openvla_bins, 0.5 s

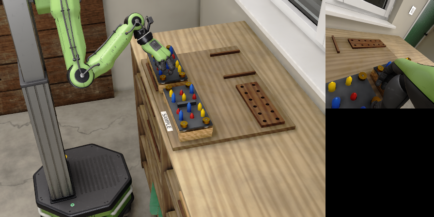R 8 -155 1764, 14 71 69, 76 37 -54, 35, tips 14 22 124, 23 71 125, 6 72 125, -10 40 66. Base. Camera 1060, -4 -80 -60

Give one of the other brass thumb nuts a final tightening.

148 120 128 97 77 114 92 128 128 128 128 128 128 128 128 128 128 128 128 128 128 128
